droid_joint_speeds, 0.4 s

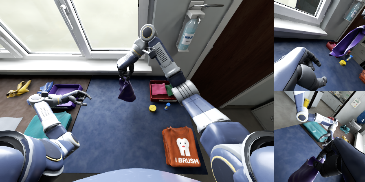R joints -1 68 -35 61 83 -104 -56, 473 62 358, -14 7 -99, -36 92 12, 0, tips 20 40 123, 16 55 124, 7 45 63, -10 43 56, -22 42 51. L joints 54 31 -9 62 72 -112 -24, 421 321 202, -27 -85 -46, -95 30 0, 19, tips 15 -23 124, 15 -71 126, 6 -43 74, -10 -40 66, -21 -39 60. Torso joints 662. Base. Head 0 54. Camera 107 2 754, 58 0 -81, 0 -100 0

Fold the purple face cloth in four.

[0.00, 0.00, 0.00, 0.00, 0.00, 0.00, 0.00, 1.00, 0.000, 0.000, 0.000, 0.000, 0.000, 0.000, 0.000, 0.000, 0.000, 0.000, 0.000, 0.000, 0.000, 0.000, 0.000, -0.09, -0.02, 0.01, -0.03, 0.06, 0.07, 0.01, 0.81, 0.000, 0.000, 0.000, -0.002, 0.003, -0.002, 0.000, 0.000, 0.000, 0.000, 0.000, 0.000, 0.000, 0.000, 0.000, 0.000, 0.000, 0.000, 0.000, 0.00, 0.00]
